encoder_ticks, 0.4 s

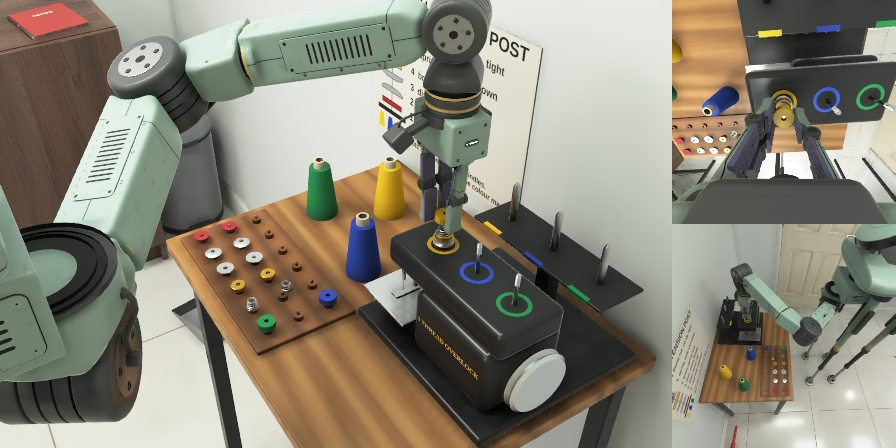R joints -59 105 74 101 72 102 139, 699 49 195, 0 0 -100, -9 -100 0, 24. Torso joints 579. Base. Camera 220 -506 715, 40 70 -59, 85 -52 -3
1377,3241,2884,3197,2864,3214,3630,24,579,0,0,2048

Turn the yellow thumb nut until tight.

1374,3249,2891,3200,2861,3207,3831,39,579,0,0,2048
